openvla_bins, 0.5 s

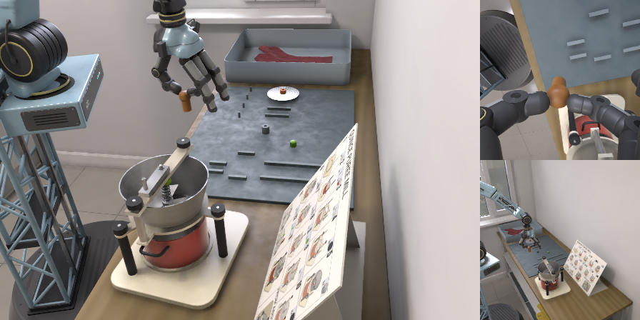R -137 -167 1090, 8 81 58, 89 21 -41, 19, tips 0 -24 159, 30 95 176, 0 18 161, -30 95 176. Base. Camera 711, -7 -83 -56

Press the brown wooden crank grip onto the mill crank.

117 160 40 130 123 125 6 128 128 128 128 128 128 128 128 128 128 128 128 128 128 128
